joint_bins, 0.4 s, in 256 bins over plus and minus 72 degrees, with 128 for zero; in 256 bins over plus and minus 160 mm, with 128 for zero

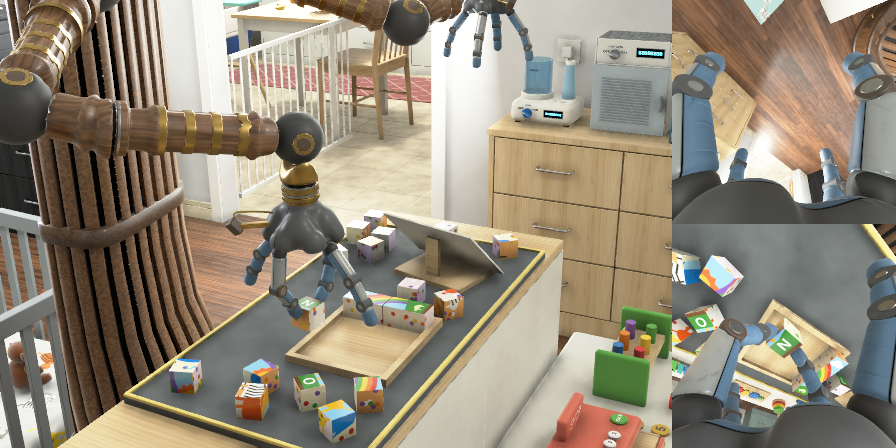R joints 74 75 -107 111 70 -80 -33, 573 -412 111, 1 0 -100, 29 96 0, 36, tips 0 -28 180, 132 0 168, 0 28 180, -132 0 168. L joints 14 65 60 81 -58 -113 9, 574 755 290, 0 0 -100, 0 -100 0, 195, tips 0 110 179, 110 0 179, 0 -110 179, -110 0 179. Torso joints 467. Base. Camera 1180 -1656 801, -38 85 -37, 92 39 -4

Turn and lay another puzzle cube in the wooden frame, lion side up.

111 119 141 112 125 118 195 28 128 128 128 128 128 128 128 128 128 128 128 128 128 128 128 128 128 128 128 255 128 128 128 128 128 128 128 128 128 128 128 128 129 128 128 128
